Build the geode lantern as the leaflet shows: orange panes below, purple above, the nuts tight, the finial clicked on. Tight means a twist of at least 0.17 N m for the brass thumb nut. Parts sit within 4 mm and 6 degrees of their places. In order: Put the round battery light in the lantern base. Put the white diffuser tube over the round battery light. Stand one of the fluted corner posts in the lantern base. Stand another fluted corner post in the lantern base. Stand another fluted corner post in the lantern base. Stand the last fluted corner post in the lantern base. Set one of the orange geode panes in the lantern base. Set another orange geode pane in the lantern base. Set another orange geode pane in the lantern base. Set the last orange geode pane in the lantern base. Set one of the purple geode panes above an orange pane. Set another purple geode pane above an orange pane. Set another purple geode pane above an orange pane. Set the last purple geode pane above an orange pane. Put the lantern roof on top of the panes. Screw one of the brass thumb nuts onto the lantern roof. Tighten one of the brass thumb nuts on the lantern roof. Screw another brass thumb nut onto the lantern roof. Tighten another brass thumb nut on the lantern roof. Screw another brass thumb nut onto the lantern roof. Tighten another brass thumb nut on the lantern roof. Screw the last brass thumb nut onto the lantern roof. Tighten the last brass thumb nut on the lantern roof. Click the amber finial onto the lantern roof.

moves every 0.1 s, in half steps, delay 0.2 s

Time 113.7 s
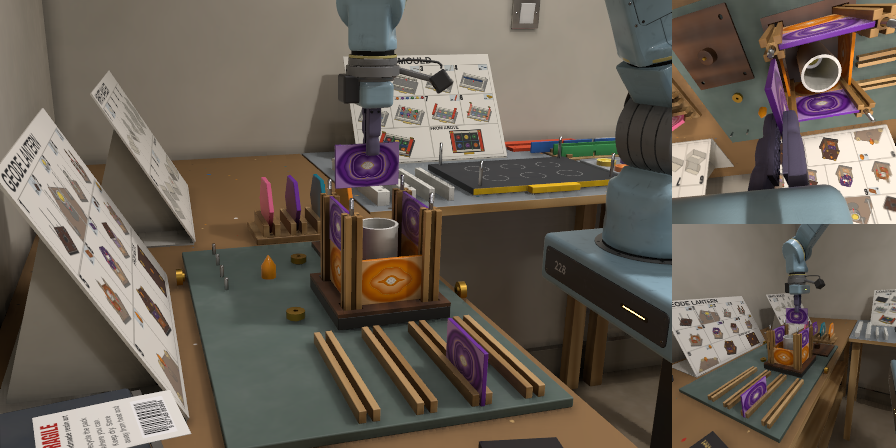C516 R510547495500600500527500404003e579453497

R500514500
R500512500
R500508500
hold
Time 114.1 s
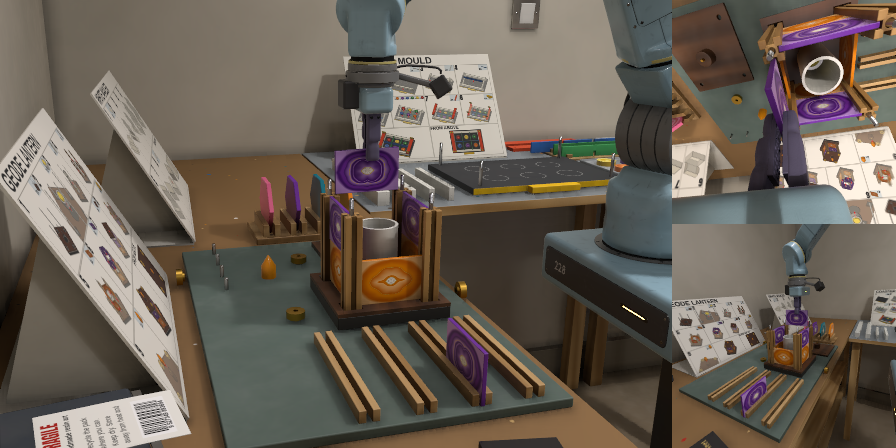C516 R510549495500600500527500404003e578453496

hold
hold
R500520500
R500542500
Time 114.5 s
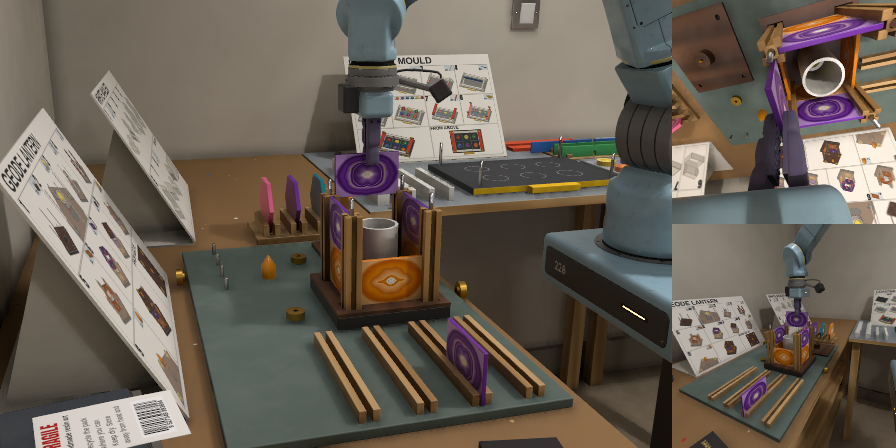C516 R510550495500600500527500404003e578454496

R500554500
R500552500
R500540500
R500526500
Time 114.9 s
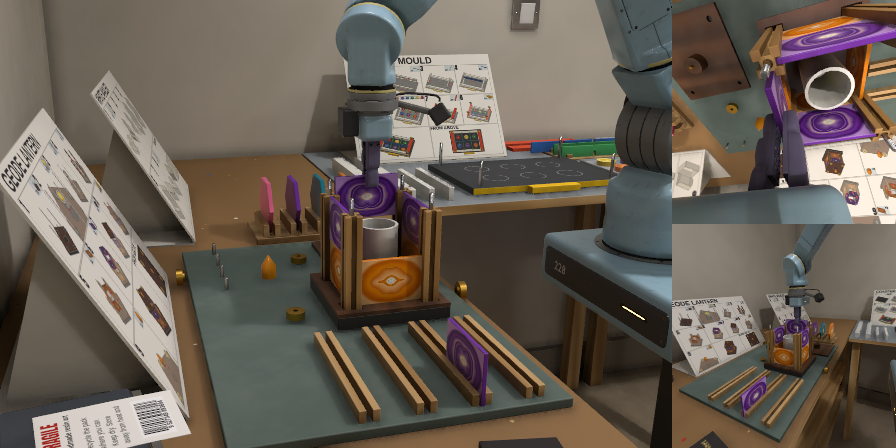C516 R510561495500600500527500404003e572457494

hold
R500502500
hold
hold
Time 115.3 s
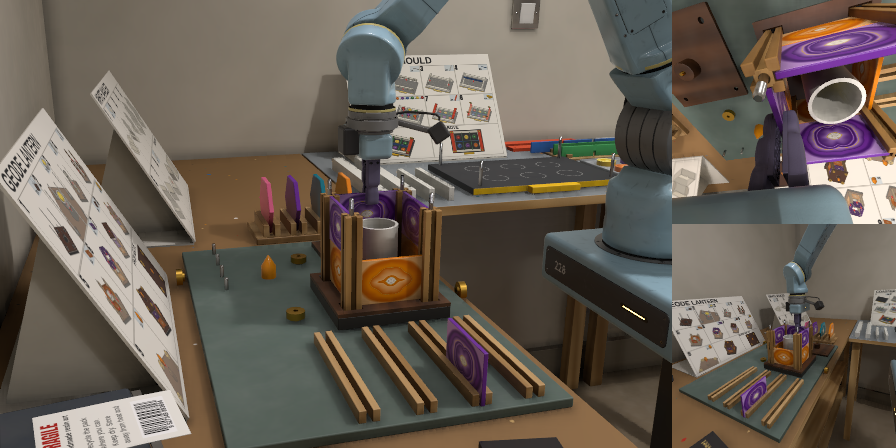C516 R510564495500600500527500404003e570458494

hold
R500500500500500500514
R500500500500500500506
hold
hold
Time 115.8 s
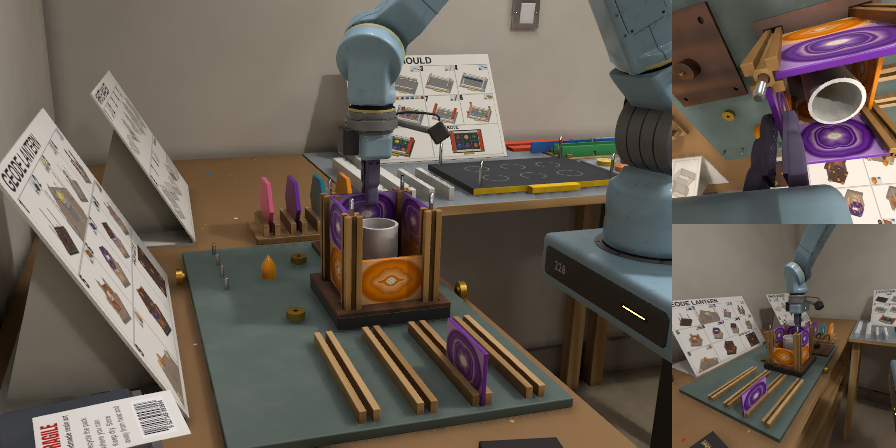C516 R510564495499600500527500404017e570458494

hold
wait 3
R500474498
R502450494
R506446484500508500500
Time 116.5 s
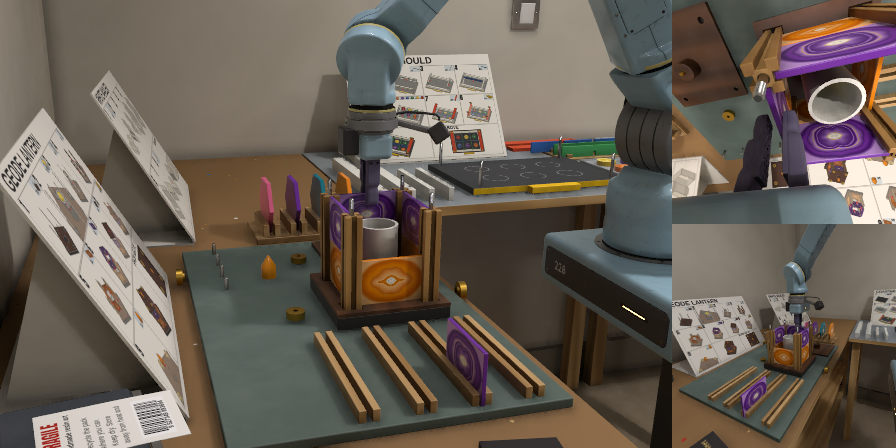C516 R510564495500600500527500404012e572457494

R508458468500520500500
R515482444500534500500e526498468
R521504422500548500500
R523516408500556500500
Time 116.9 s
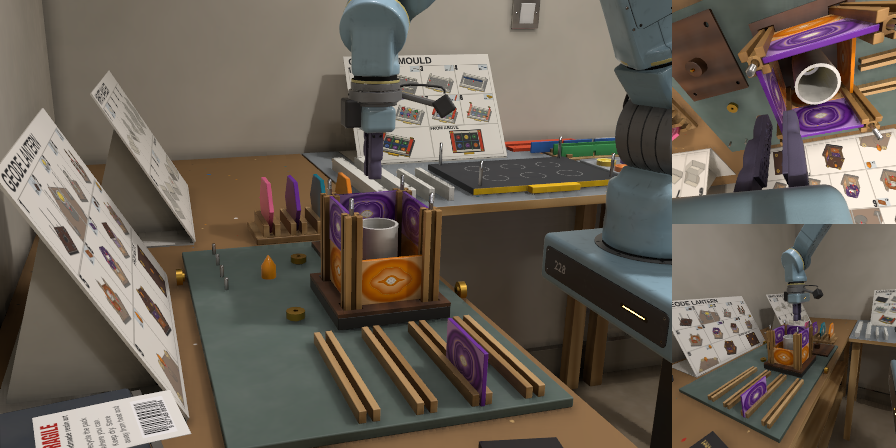C516 R512553489499600500517500401012e579454492

R525518406500560500500
R525518404500560500500
R525518404500560500500
R525518404498560500500
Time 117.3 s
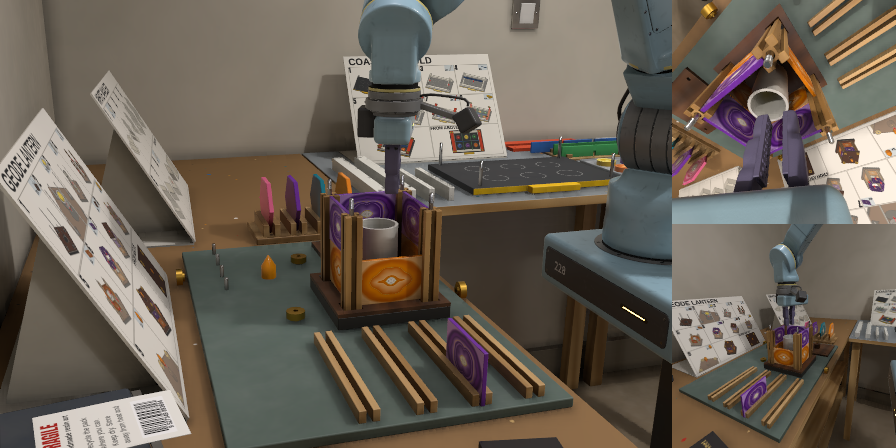C516 R518556470499600500474500403012e583457479

R527518404498560500500
R525518404500560500500
R527518404500560500500e531534426
R527518404500560500500
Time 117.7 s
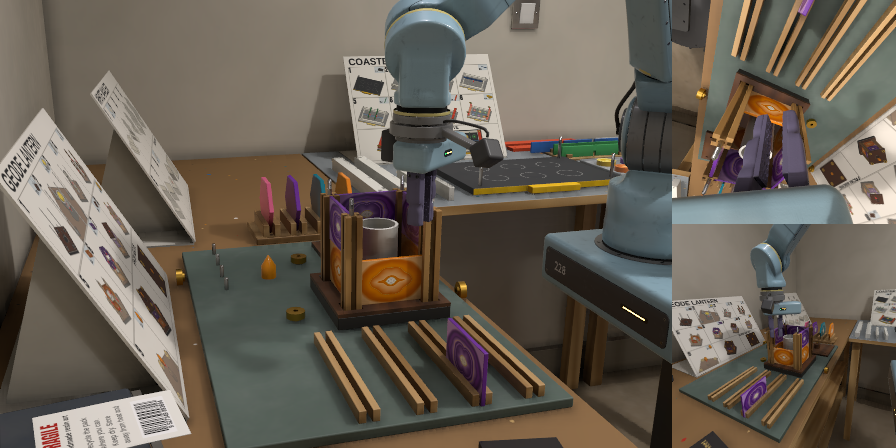C516 R524560449500600500434500425012e588463465

R525520410500558500500
R519534426498548500500
R515548444498534500500
R506554470500518500500
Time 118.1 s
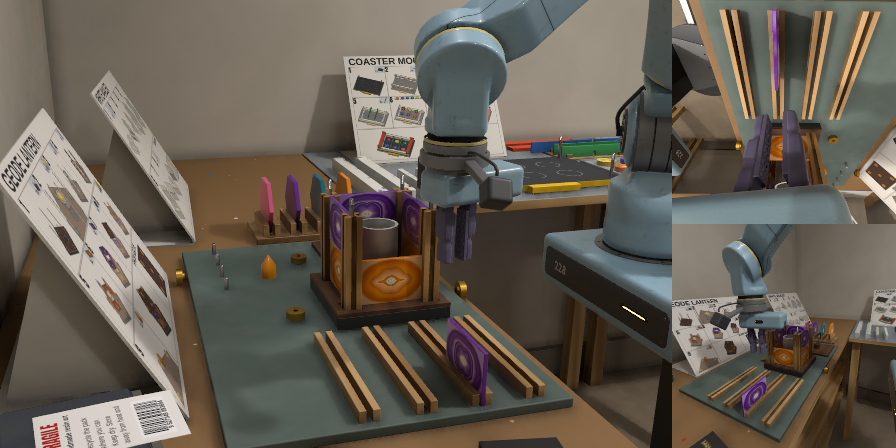C516 R530565428500600500408500461012e595471450

R502552490500506500500
R500534500
hold
hold
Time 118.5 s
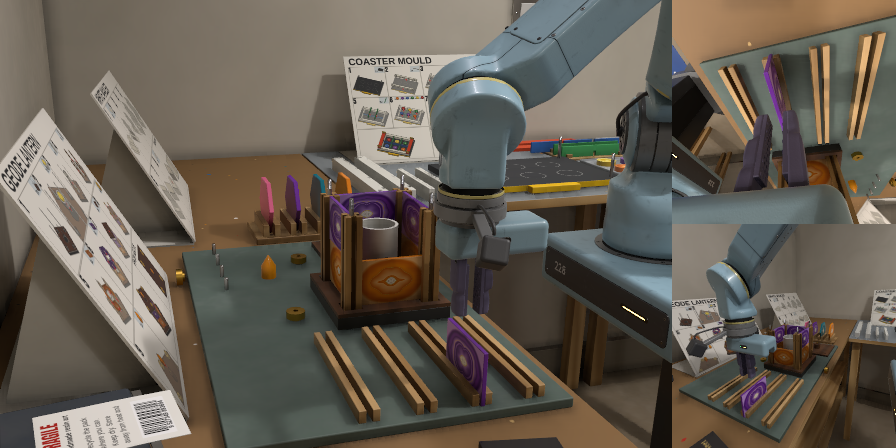C516 R531576423500600500404500472012e594478444

hold
R504518508
R508536514
R506542510500502500500
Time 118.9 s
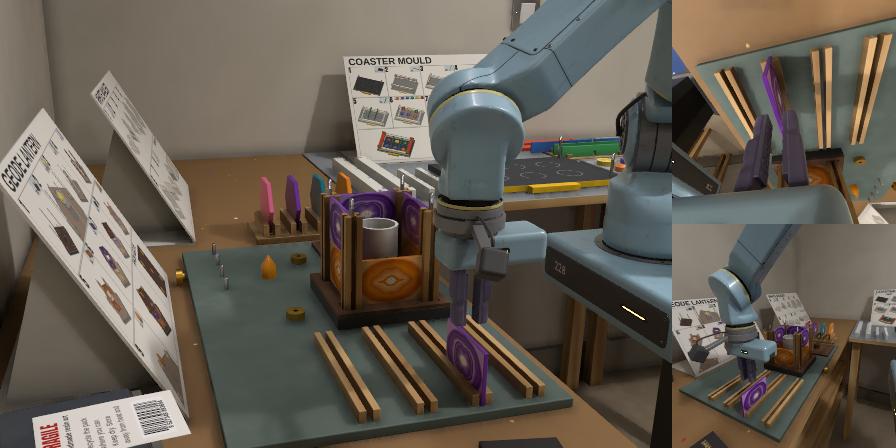C516 R532578423500600500404500472012e593478444

R504536504
R504522502
hold
hold
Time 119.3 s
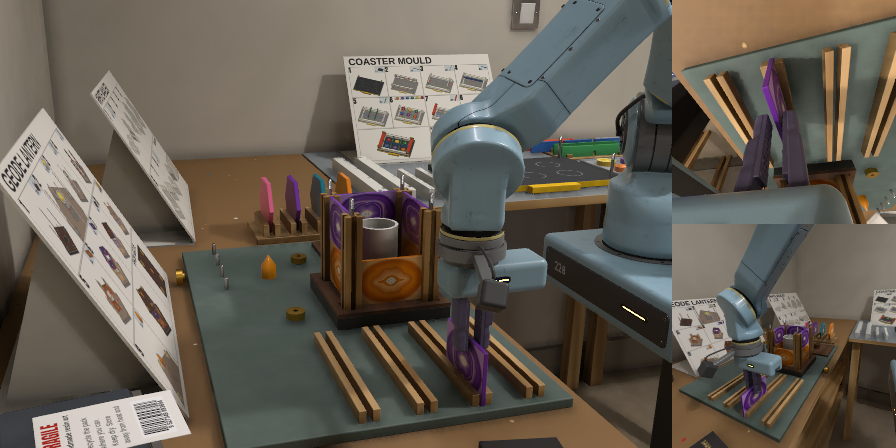C516 R533585425500600500404500473012e591481442

hold
R500500500500500500488
hold
hold
hold
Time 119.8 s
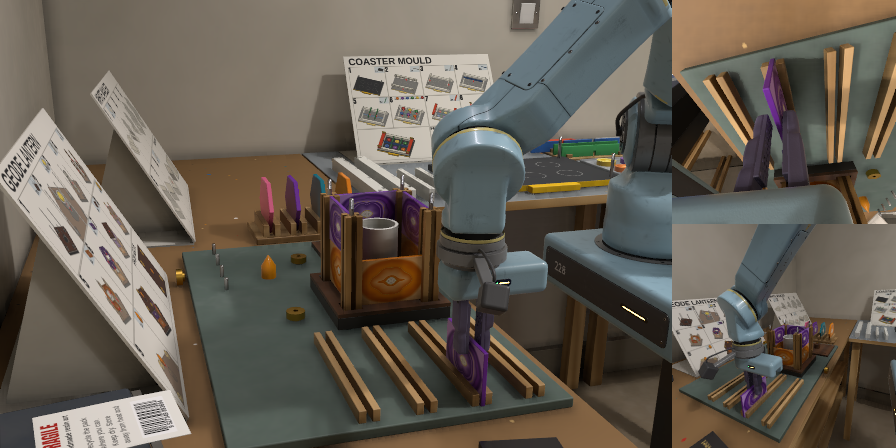C516 R533585425500600500404500473006e591481442

hold
hold
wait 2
R498472500
R498444502500496500500
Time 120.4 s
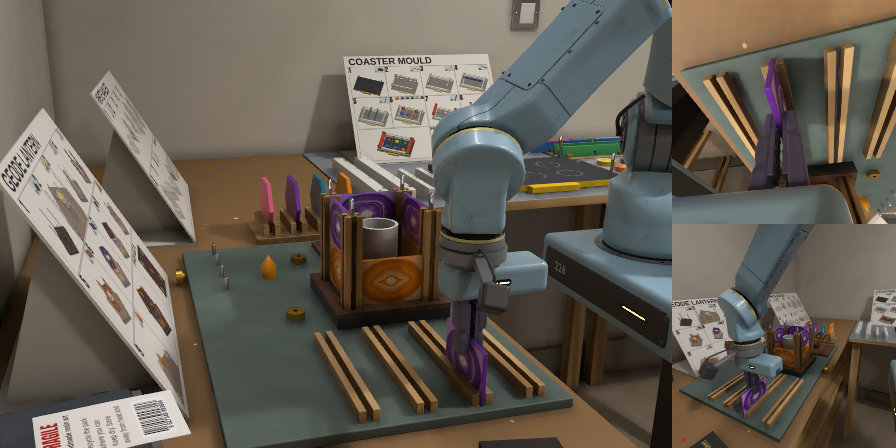C516 R533585425500600500404500473003e591481442

R494434518498480500500
R489438536500462500500
R481438554500448500500
R479440564500438500500
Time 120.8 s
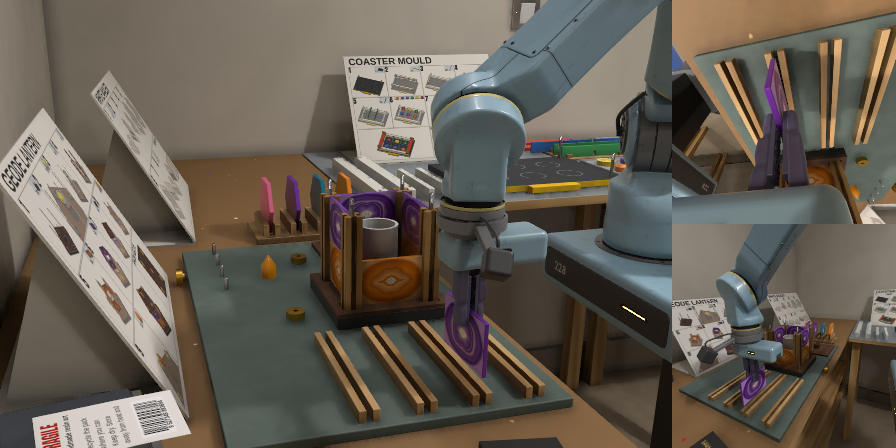C516 R532574427500600499407500463003e593472450

R477440570500432500500
R479440568502432500500
R479442566502434500500
R477442566500434500500e497468564
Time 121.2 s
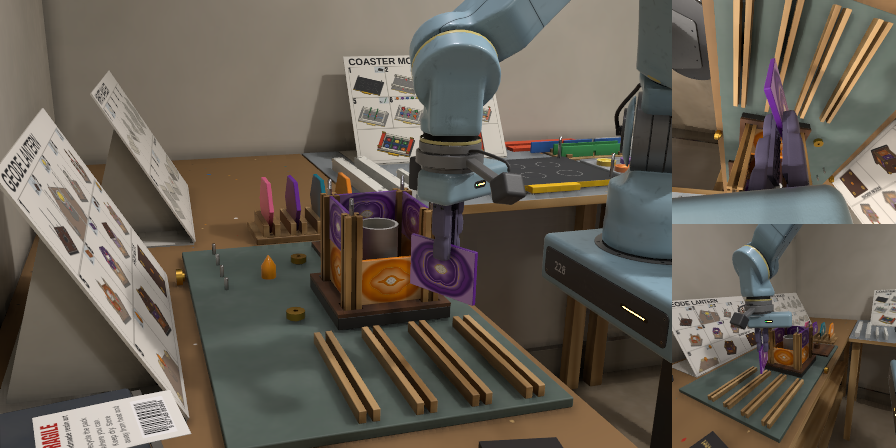C516 R527561442500600499435499424003e589461467

R477440568500432500500
R479440566500432500500
R479442566502434500500
R479450562502438500500
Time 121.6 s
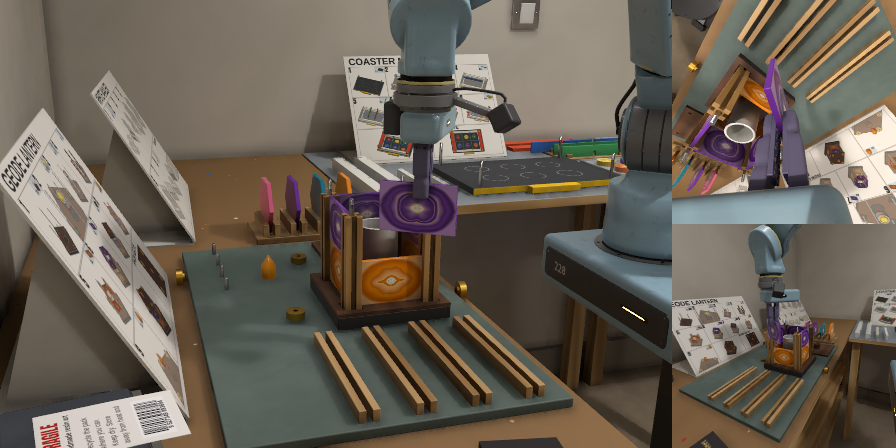C516 R522547456499600499481499402003e588454481

R483476546500452500500
R490508532500468500500
R496536516500482500500
R498546506
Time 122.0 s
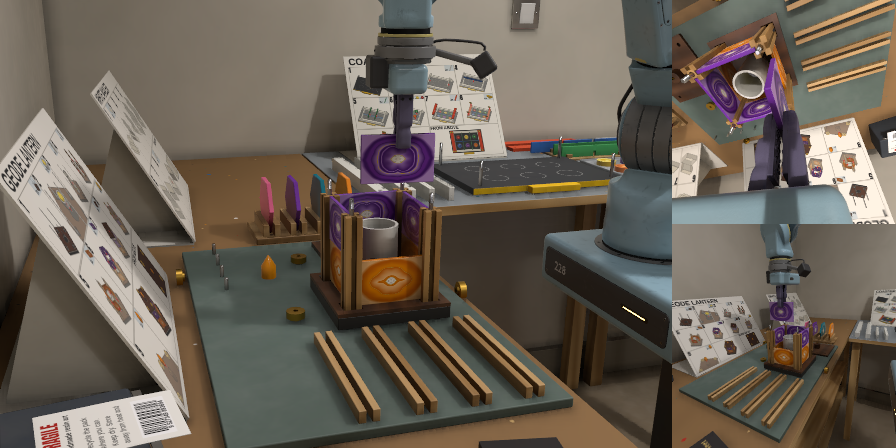C516 R518540468499600500522500402003e587452489

R500532502
hold
R500500500
hold
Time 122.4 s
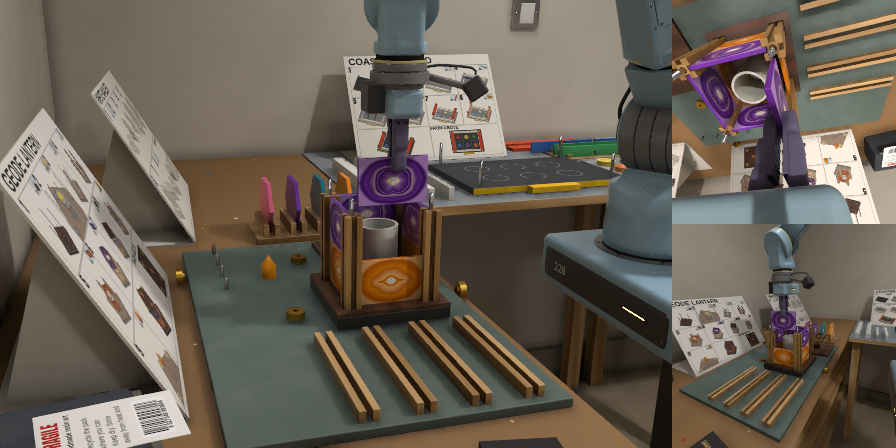C516 R517547470500600500527500404003e585453488

hold
hold
R500506498
R500514498
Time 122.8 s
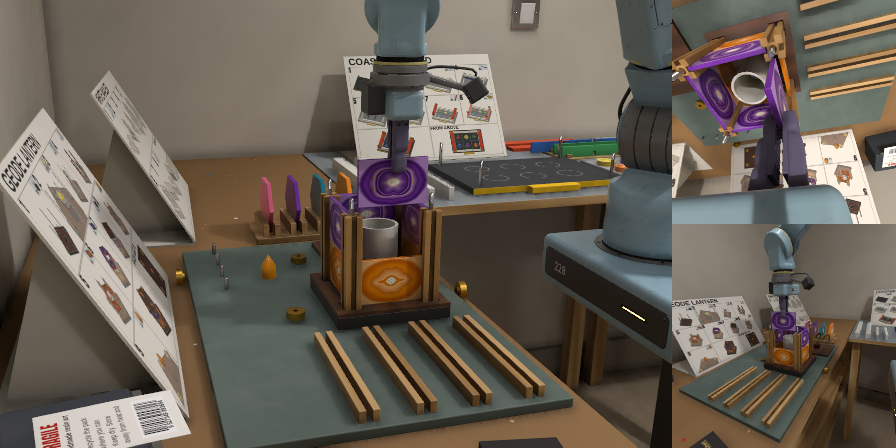C516 R517547470499600500527500404003e584453488

R500516500
R500514500
R500508500
hold
